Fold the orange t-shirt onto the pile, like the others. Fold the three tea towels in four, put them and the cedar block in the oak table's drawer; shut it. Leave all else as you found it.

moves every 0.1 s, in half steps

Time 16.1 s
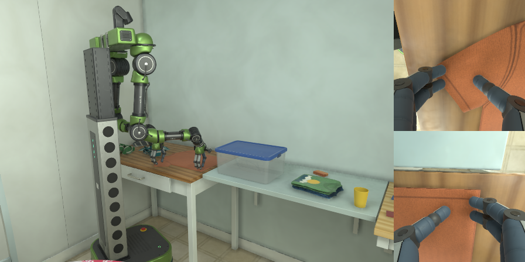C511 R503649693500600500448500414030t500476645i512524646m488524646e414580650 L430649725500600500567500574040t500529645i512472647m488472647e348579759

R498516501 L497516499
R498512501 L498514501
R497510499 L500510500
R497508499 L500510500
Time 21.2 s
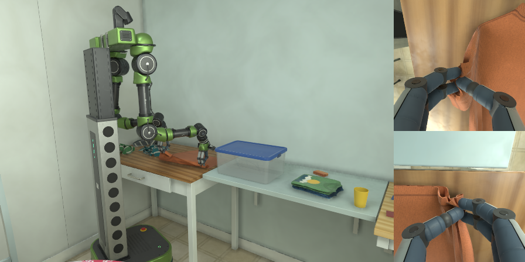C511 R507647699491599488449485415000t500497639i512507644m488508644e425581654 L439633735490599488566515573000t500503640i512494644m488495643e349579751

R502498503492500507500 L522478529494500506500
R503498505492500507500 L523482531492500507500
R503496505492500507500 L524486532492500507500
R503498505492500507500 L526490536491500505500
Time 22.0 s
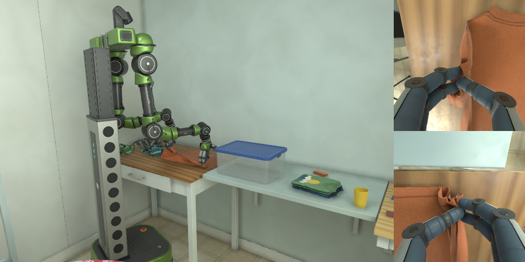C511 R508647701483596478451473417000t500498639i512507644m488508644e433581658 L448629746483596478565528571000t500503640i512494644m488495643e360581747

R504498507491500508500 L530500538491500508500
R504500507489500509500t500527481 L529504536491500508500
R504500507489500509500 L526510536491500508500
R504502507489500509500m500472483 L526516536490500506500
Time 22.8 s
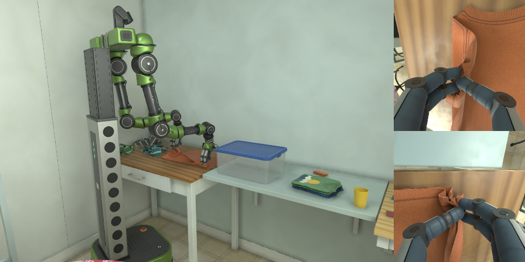C511 R510647703475591468454460421000t500498639i512507644m488508645e442579663 L457633757475591468562541567000t500503640i512494644m488495643e376581748

R503504505490500506500 L520530525490500506500
R502504503490500506500 L517530525490500506500
R503504505491500508500 L515530521491500508500
R502504503491500508500 L515532521491500508500
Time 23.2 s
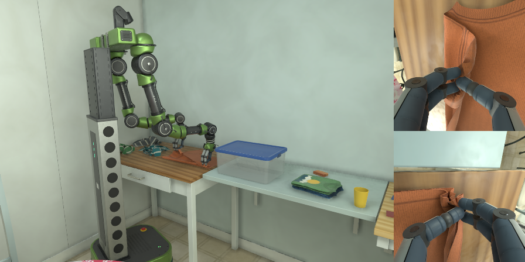C511 R510648703470588462456452424000t500498639i512507644m488508645e446578666 L460639762470588462560548564000t500503640i512494644m488495643e382580751

R503504505491500508500 L514534520491500508500
R502504503491500508500 L513536518490500506500
R500504504491500508500 L512538516490500506500
R499504503490500506500 L511538514492500507500
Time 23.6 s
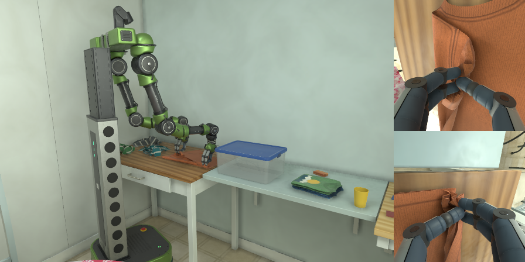C511 R511649704466584457458446427000t500498639i512507644m488508645e450577669 L463645765466584457557554561000t500503640i512494644m488495643e389578753

R499504503493500504500 L506528510
L503514505497500502500
L498504501
hold
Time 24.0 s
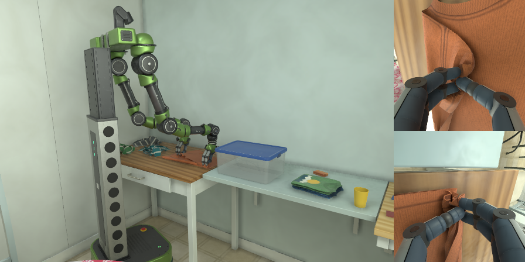C511 R511650705465582455459443429000t500498639i512507644m488508645e452576671 L464649766464582455556557560000t500503640i512494644m488495643e393577755

hold
hold
hold
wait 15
R497498499508500493500t500525482i500474485m500473484 L499498498507500496500t500472479i500526484m500524485
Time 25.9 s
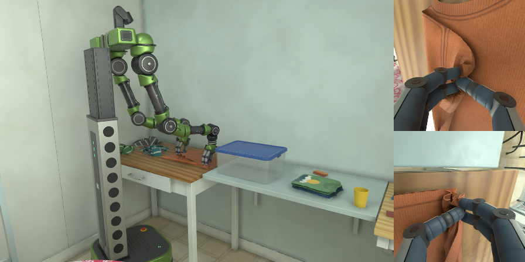C511 R511650705465582455459443428000t500498639i512507644m488508645e452576671 L464649766464582455556557560000t500503640i512494644m488495643e392577755

R496498498516500488500t500523484i500476486m500475485 L499498498513500490500t500475482i500524486m500522487
R495496496522500482500t500516491i500482491m500481490 L499498498520500486500t500482489i500518491m500516492
R495496496524500481500t500500501i500496498m500495498 L499498498520500483500t500498500i500503499m500502500
R493496497524500481500t500488506i500506502m500506501 L500498500520500483500t500511505i500493502m500491503
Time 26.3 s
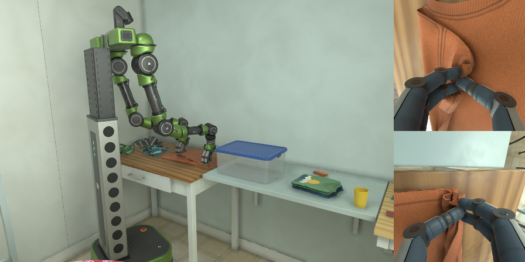C511 R511649704472589463455454423000t500498639i512508644m488508645e446578666 L464649766470588462560548564000t500504641i512494644m488495644e388578753

R495498499524500481500t500483507i500510503m500509502 L501500502520500483500t500514505i500490502m500488503
R495498499524500481500t500482506i500511502m500511502 L501500502520500483500t500517505i500488502m500487502
R496498498524500481500t500490502i500506501m500507501 L501500502520500483500t500508502i500493501m500493501
R497498499524500481500t500494500i500504500m500504500 L501500502522500482500t500504500i500495500m500496500
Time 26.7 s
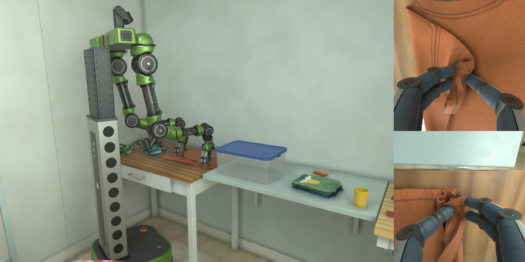C511 R511649705481595476451470418018t500482646i512517647m488517647e438580661 L465649766478594473564535569020t500519646i512483647m488482647e382580750

R498500501524500481500t500494500i500503500m500503500 L502500503525500480500t500503500i500496500m500497500
R500500504524500481500t500494500i500503500m500503500 L502502503529500478500
R503502505524500481500t500493500i500504500m500504500 L503502505528500476500t500504500i500496500m500496500
R505502509524500481500 L506502506528500476500
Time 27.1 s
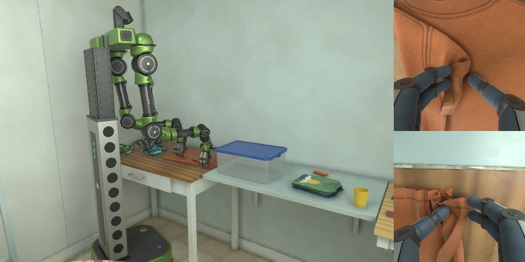C511 R511650705492599489449486415028t500476645i512521647m488521647e431581656 L466649768490599487567516573026t500522646i512479647m488479647e375581748

R507500512524500481500t500496500i500503500m500503500 L508500509528500476500t500503500i500497500m500497500
R508500514523500484500t500499500 L510500513525500480500
R512498516521500485500t500501500i500502500m500502500 L512500516520500483500m500498500
R514498520518500487500t500502500 L516498519518500487500
